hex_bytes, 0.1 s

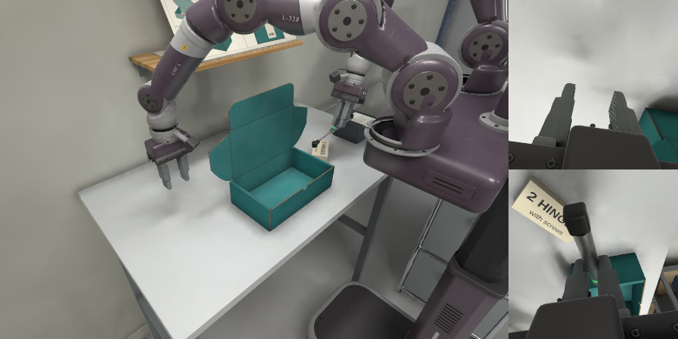R 268 427 861, -24 94 -24, 68 -1 -73, 14. L -209 453 602, 1 100 -1, 73 0 68, 40. Base. Camera 1466, -1 58 82, 100 2 0

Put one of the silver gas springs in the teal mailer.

709880858800800800E9580080080080080080091F800800800
